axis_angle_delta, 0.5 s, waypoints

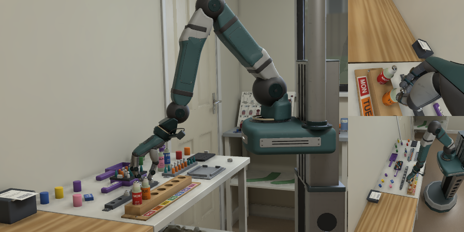R 476 134 107, 2 1 -100, 96 27 2, 11, tips 15 35 123, 21 61 125, 4 60 125. Base. Camera 245 1611 487, 9 -99 -12, -100 -8 -4

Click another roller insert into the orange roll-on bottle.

position: 0.0 0.0 0.5; rotation: 0.78 0.16 0.60 0.2; gripper: 0.0; thumb: 0.3 2.0 -0.7; index: 0.0 -1.4 -0.5; middle: 0.1 -0.7 -0.3
